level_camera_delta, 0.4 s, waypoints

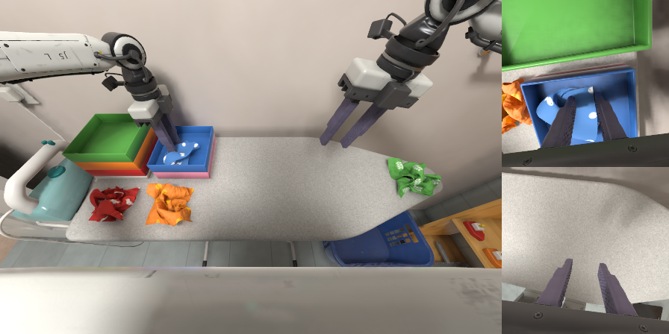R 206 295 287, -17 99 0, 99 17 0, 45. L -248 403 368, 5 99 -10, 1 10 100, 34. Base. Head 0 55. Camera 1345, 0 82 57, 100 0 0

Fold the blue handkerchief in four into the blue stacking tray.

R500500500 L499502493497501500481 B500500500 E500500
